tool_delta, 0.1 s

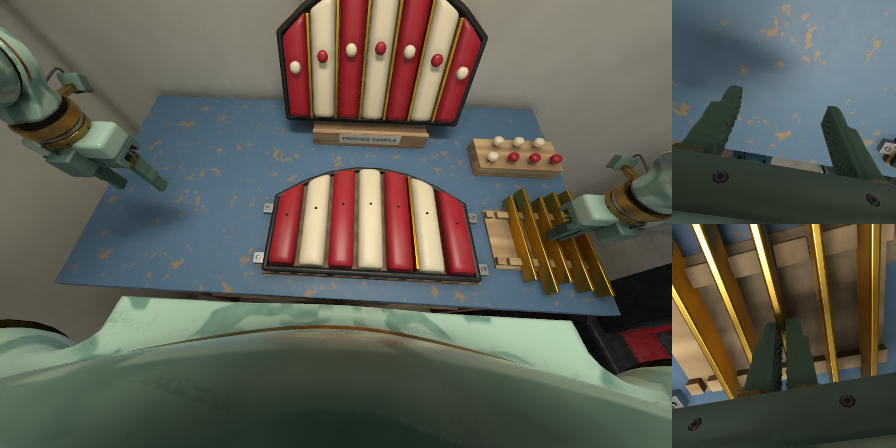R 465 439 172, 0 100 0, 100 0 -6, 6. L -364 346 239, 0 100 0, 100 0 -6, 68. Base. Head 3 66. Camera 472, 0 91 41, 100 0 0

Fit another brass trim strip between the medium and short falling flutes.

R500499476500500500494 L500500500 B500500500
